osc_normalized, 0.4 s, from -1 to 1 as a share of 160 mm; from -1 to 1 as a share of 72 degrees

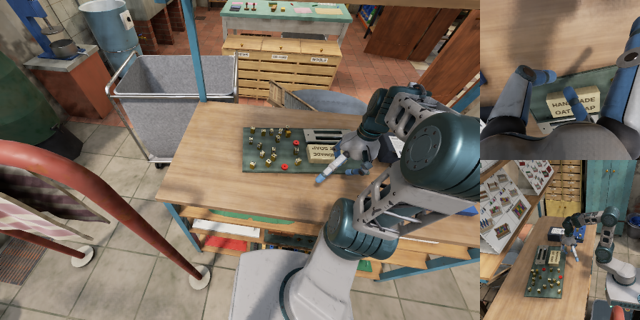R 466 -127 92, 1 -1 -100, 78 62 0, 24, tips 0 -22 158, 124 0 138, 0 22 157, -124 0 138. Base. Camera 14 174 651, 60 9 -79, 15 -99 0

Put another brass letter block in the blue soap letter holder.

[0.018, 0.690, -0.001, 0.002, 0.000, 0.191, 0.70, 0.000, 0.000, 0.000, 0.000, 0.000, 0.000, 0.000, 0.000, 0.000, 0.000, 0.000, 0.000, 0.000, 0.000, 0.000]
